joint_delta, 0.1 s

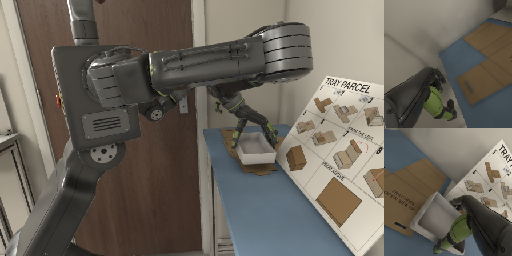R joints 101 45 -112 126 54 -90 111, 439 -204 64, -3 -7 -100, 89 -45 0, 96, tips 15 -16 122, 21 107 124, 4 105 125, -13 100 122, -28 105 102. L joints 49 12 -17 81 35 -91 -5, 602 137 69, -8 -7 -99, -88 46 4, 29, tips 16 -17 107, 16 -77 108, 6 -44 75, -10 -41 66, -22 -39 60. Torso joints 426. Base. Camera -73 -725 354, 46 83 -30, 86 -50 -5

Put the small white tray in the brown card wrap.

R487424518439522498507496t500510503i500495502m500500500r500500500l500500500 L513505482472530516486501t500500499i500500500m500500500r500500500l500500500 B500500500
